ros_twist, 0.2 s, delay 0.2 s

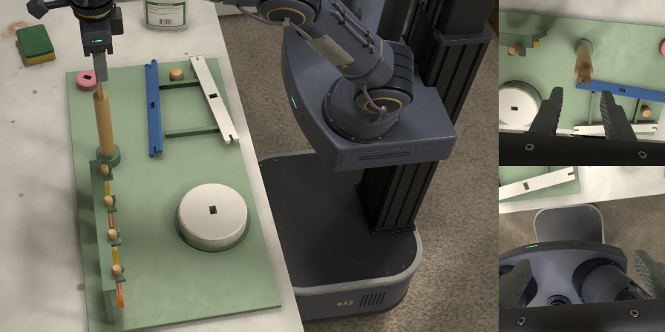R 265 -106 330, 0 0 -100, 0 -100 0, 110. L 579 162 277, -1 1 -100, 3 -100 -1, 40. Camera 556 1132 1216, -16 -60 -78, -98 18 7

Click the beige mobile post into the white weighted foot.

right_twist: {linear: {x: -0.002, y: 0.002, z: 0.002}, angular: {x: 0.00, y: 0.00, z: 0.00}}
right_gripper: {position: 0.110}
left_twist: {linear: {x: 0.000, y: 0.000, z: 0.000}, angular: {x: 0.00, y: 0.00, z: 0.00}}
left_gripper: {position: 0.040}
